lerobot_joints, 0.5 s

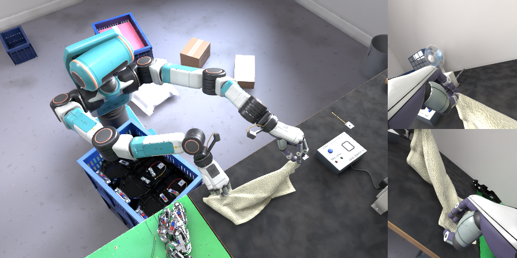R joints 128 -7 -82 45 64 -74 54, 808 139 770, 7 7 -99, 100 3 7, 27, tips 16 28 121, 23 71 123, 6 69 122, -8 31 78, -18 32 69. L joints 128 34 -71 51 40 -62 59, 913 364 900, 54 0 -84, -69 -58 -44, 0, tips 16 -43 120, 24 -58 122, 6 -57 122, -8 -28 64, -17 -31 56. Torso joints 22. Camera 1191 -187 1819, -51 30 -81, 55 83 -4
{"right_j1.pos": 128.4, "right_j2.pos": -7.1, "right_j3.pos": -82.5, "right_j4.pos": 45.3, "right_j5.pos": 63.8, "right_j6.pos": -73.7, "right_j7.pos": 53.8, "right_grip.pos": 29, "right_thumb_x.pos": 15.6, "right_thumb_y.pos": 28.2, "right_thumb_z.pos": 120.8, "right_index_x.pos": 23.4, "right_index_y.pos": 70.8, "right_index_z.pos": 122.6, "right_middle_x.pos": 6.2, "right_middle_y.pos": 68.7, "right_middle_z.pos": 122.2, "right_ring_x.pos": -8.5, "right_ring_y.pos": 31.3, "right_ring_z.pos": 77.6, "right_little_x.pos": -17.8, "right_little_y.pos": 31.8, "right_little_z.pos": 69.3, "left_j1.pos": 127.9, "left_j2.pos": 34.1, "left_j3.pos": -70.5, "left_j4.pos": 50.6, "left_j5.pos": 40.5, "left_j6.pos": -62.4, "left_j7.pos": 59.2, "left_grip.pos": 0, "left_thumb_x.pos": 16.0, "left_thumb_y.pos": -43.3, "left_thumb_z.pos": 119.7, "left_index_x.pos": 24.0, "left_index_y.pos": -57.9, "left_index_z.pos": 121.9, "left_middle_x.pos": 6.1, "left_middle_y.pos": -56.7, "left_middle_z.pos": 122.2, "left_ring_x.pos": -7.9, "left_ring_y.pos": -28.3, "left_ring_z.pos": 64.4, "left_little_x.pos": -16.7, "left_little_y.pos": -31.0, "left_little_z.pos": 56.3, "t1.pos": 21.6}

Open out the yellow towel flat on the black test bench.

{"right_j1.pos": 127.7, "right_j2.pos": -7.3, "right_j3.pos": -82.6, "right_j4.pos": 45.0, "right_j5.pos": 63.5, "right_j6.pos": -73.4, "right_j7.pos": 53.8, "right_grip.pos": 35, "right_thumb_x.pos": 14.6, "right_thumb_y.pos": 24.2, "right_thumb_z.pos": 121.8, "right_index_x.pos": 23.4, "right_index_y.pos": 70.8, "right_index_z.pos": 123.6, "right_middle_x.pos": 6.3, "right_middle_y.pos": 72.9, "right_middle_z.pos": 123.2, "right_ring_x.pos": -8.5, "right_ring_y.pos": 30.6, "right_ring_z.pos": 77.3, "right_little_x.pos": -17.7, "right_little_y.pos": 32.8, "right_little_z.pos": 69.8, "left_j1.pos": 127.9, "left_j2.pos": 34.0, "left_j3.pos": -70.5, "left_j4.pos": 50.4, "left_j5.pos": 40.5, "left_j6.pos": -62.3, "left_j7.pos": 59.1, "left_grip.pos": 0, "left_thumb_x.pos": 17.9, "left_thumb_y.pos": -57.4, "left_thumb_z.pos": 113.3, "left_index_x.pos": 21.5, "left_index_y.pos": -46.5, "left_index_z.pos": 118.1, "left_middle_x.pos": 5.5, "left_middle_y.pos": -47.9, "left_middle_z.pos": 117.9, "left_ring_x.pos": -8.2, "left_ring_y.pos": -28.5, "left_ring_z.pos": 62.7, "left_little_x.pos": -16.7, "left_little_y.pos": -31.2, "left_little_z.pos": 57.5, "t1.pos": 21.5}
